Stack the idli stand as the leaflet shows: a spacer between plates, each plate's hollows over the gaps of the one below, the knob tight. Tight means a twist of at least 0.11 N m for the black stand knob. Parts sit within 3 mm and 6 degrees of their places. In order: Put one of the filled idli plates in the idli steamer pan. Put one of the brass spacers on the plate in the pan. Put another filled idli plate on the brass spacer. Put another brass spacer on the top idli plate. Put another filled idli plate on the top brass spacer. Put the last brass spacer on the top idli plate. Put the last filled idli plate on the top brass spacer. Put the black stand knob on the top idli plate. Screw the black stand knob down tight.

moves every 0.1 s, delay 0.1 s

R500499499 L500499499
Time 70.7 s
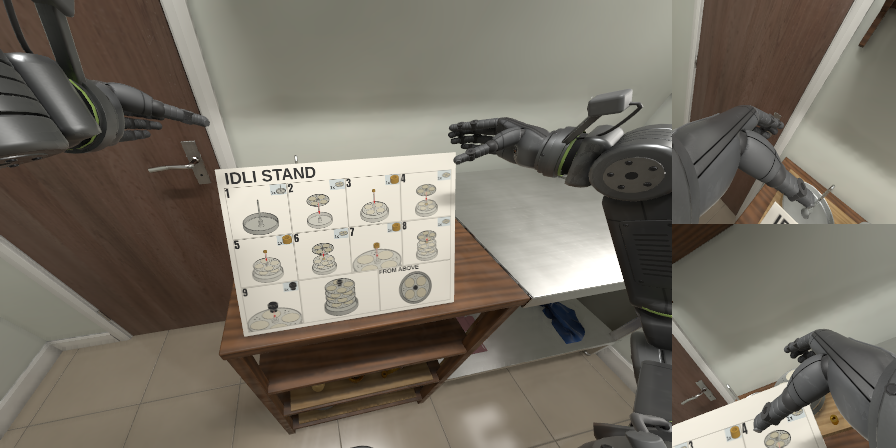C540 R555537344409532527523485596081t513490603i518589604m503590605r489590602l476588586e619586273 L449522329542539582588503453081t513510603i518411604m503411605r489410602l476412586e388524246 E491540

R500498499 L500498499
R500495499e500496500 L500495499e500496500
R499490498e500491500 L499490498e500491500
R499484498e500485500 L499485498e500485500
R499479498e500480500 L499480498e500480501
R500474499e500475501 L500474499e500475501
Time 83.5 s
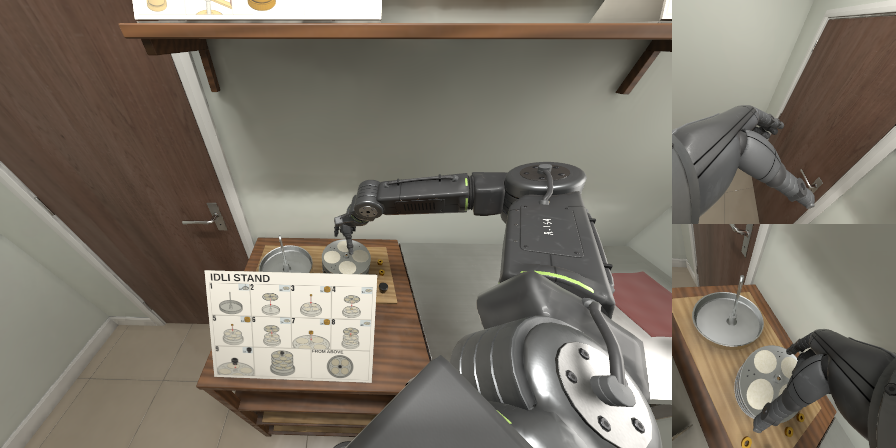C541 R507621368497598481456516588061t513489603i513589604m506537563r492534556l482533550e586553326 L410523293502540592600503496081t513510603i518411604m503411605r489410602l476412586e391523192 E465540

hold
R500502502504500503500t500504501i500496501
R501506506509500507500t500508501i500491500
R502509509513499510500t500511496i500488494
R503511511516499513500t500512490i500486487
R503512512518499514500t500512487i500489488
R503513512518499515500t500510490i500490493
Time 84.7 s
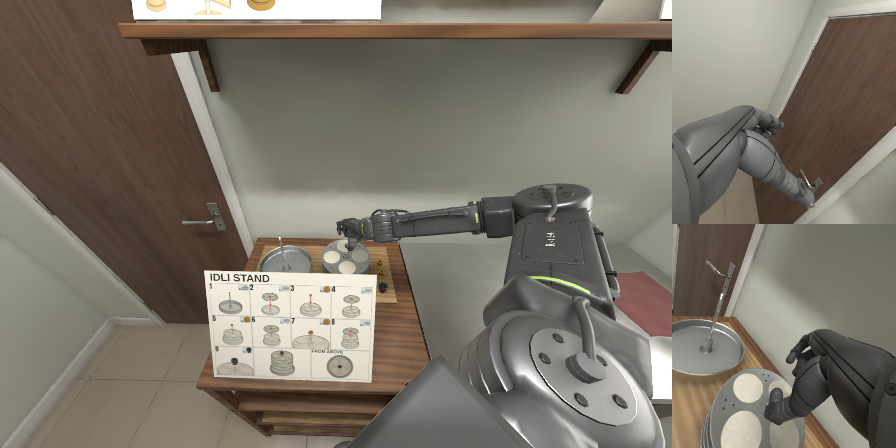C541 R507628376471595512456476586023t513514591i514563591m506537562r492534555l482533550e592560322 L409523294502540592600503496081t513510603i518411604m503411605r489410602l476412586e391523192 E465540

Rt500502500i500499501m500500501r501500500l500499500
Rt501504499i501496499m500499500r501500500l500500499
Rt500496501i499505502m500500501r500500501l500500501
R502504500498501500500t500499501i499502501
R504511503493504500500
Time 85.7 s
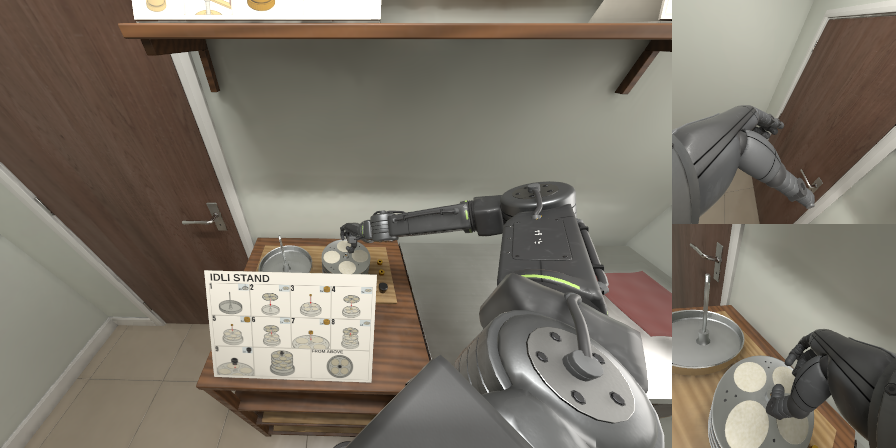C541 R510636379472596499465490593017t514519591i514560592m506537562r492534555l482533550e588560325 L409523294502540592600503496081t513510603i518411604m503411605r489410602l476412586e391523192 E465540

hold
hold
hold
hold
R500499499500500500500
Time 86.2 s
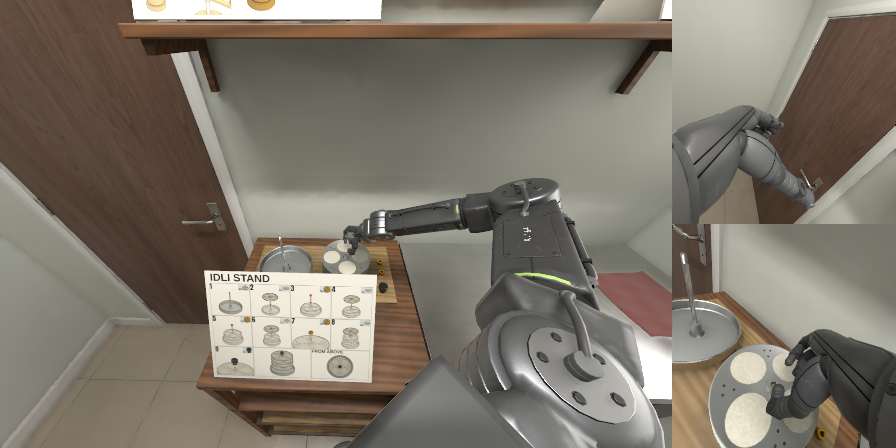C541 R511640380472596492472500596017t514519591i514560592m506537562r492534555l482533550e585560327 L410523293502540592600503496081t513510603i518411604m503411605r489410602l476412586e391523192 E465540

hold
hold
R500510502
R499520505
R499528506
R498530507
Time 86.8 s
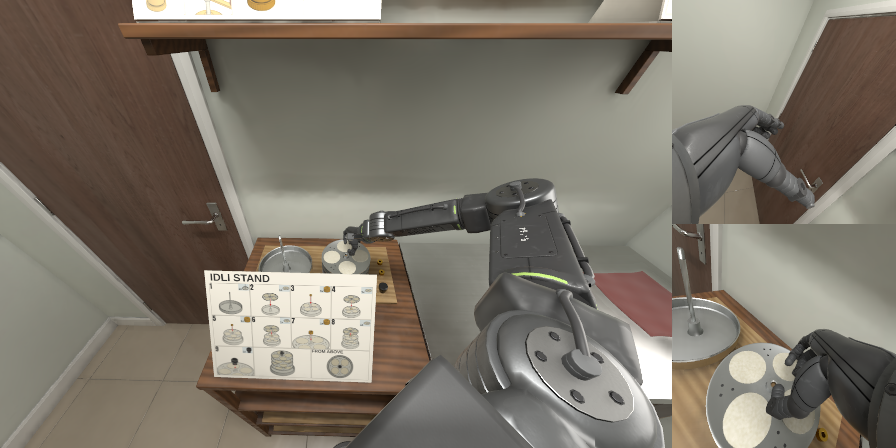C541 R511643381472596492472500596017t514519591i514560592m506537562r492534555l482533550e584561327 L410523293502540592600503496081t513510603i518411604m503411605r489410602l476412586e391523192 E465540

R499527505
R500522502t501503500i501497500
R500517499t501505500i501495500
R500512499i501495500
R500507498i500495500
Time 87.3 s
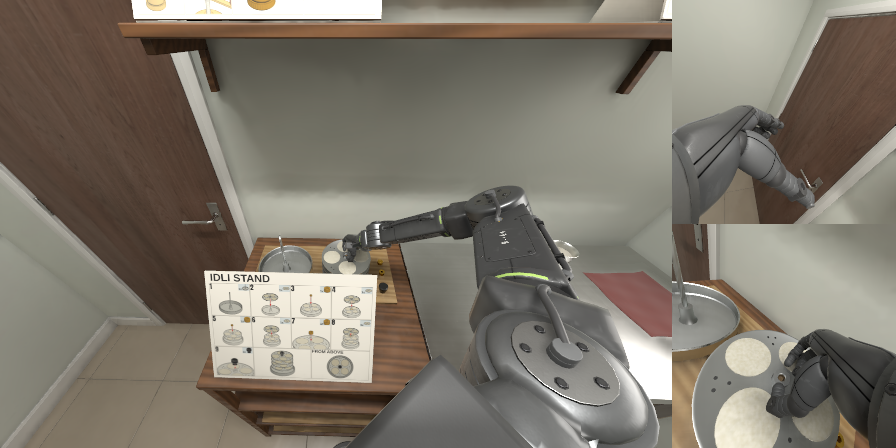C541 R511654383472596492472500596014t514521591i515558592m506537562r492534555l482533550e579567329 L410523293502540592600503496081t513510603i518411604m503411605r489410602l476412586e391523192 E465540

R500504499t499497500i500495500
Ri500497500
Rt500504498i501496498m500500499r500500499l500500499
Rt501511497i502492496m500500497r500500497l501500498
Rt501515494i502488493
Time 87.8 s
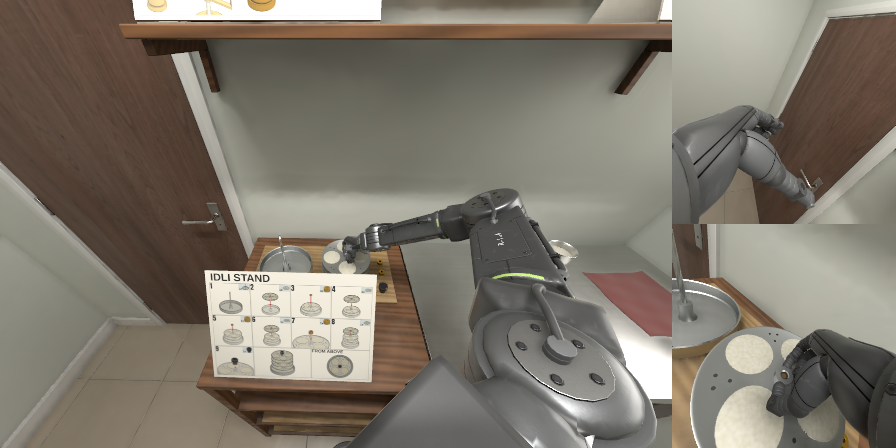C541 R510655384472596492472500596011t514521590i515552591m506537562r492534555l482533550e578568330 L409523294502540592600503496081t513510603i518411604m503411605r489410602l476412586e391524192 E465540

Rt501513495m500500497l501500498
Rt501515494i503485493m500500497r500500498l501500498
Rt501514494r500500498
Rm500500497r500500498l500500498
R501501499
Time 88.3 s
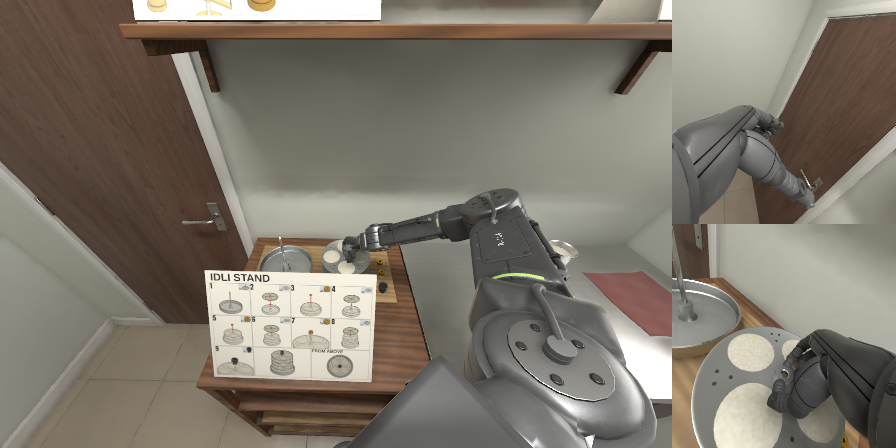C540 R510655384472596492472500596008t515524590i515553591m506537557r492534551l483533547e578568330 L409523294502539592600503496081t513510603i518411604m503411605r489410602l476412586e391524192 E465540

R501499499i503485492m500500498r500500498l500500498
R501496499m500500498r500500498
R500492499
R500486499t500512495i503487493m500501498r500501498l500501499
R500479498t500508496i502491495l500501499
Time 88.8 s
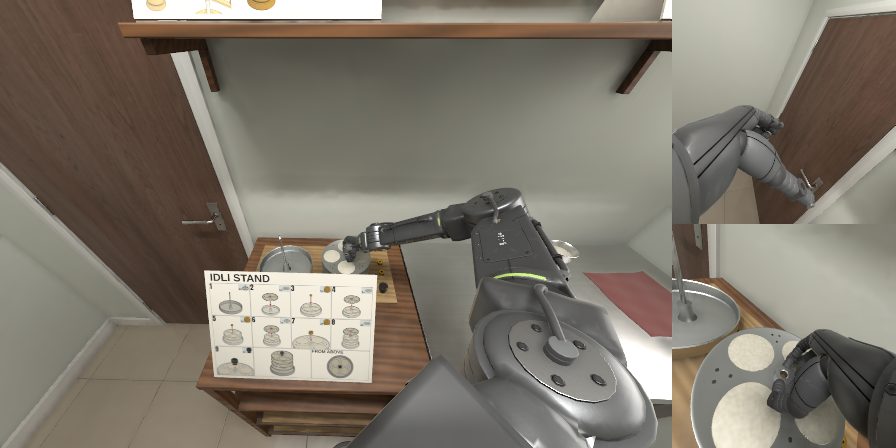C541 R511654383472596492472500596008t515524591i515552592m506537554r492533549l482533544e578567329 L410523293502540592600503496081t513510603i518411604m503411605r489410602l476412586e391523192 E465540

R497471498t500509496i501490495
R491464498t500511495i500489493r500501499l500501499
R480459499500501500500t500509496i501490495
R468455499t500511495i502489494r499501500e490482507
R459453499500502500500t501512494i503487492r499501500e481482511
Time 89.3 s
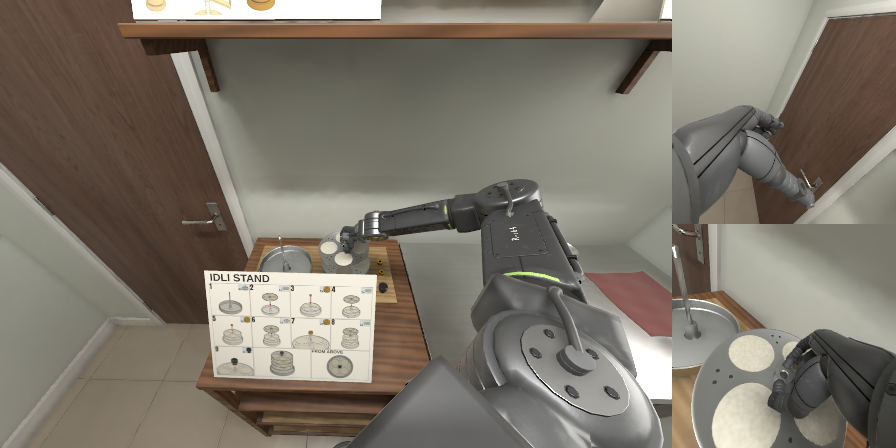C541 R507642383472596492473500596009t515524591i515552592m506538553r492535547l482535543e581562329 L410523293502540592600503496081t513510603i518411604m503411605r489410602l476412586e391523192 E465540

R453453499t501514493i503486491e475481512
R449457498500502500500i502485491
R444464498
R440473499500502500500
R437482500
